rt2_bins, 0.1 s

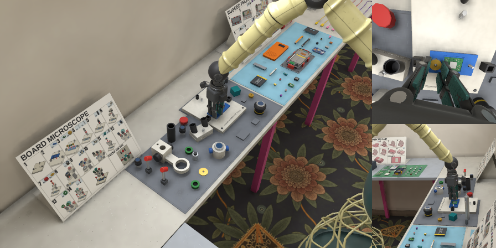R 773 -373 53, 0 0 -100, -64 -77 0, 23. Camera 677 793 1204, 13 -67 -73, -98 -20 0

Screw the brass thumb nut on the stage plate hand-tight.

0 128 128 128 128 128 131 169
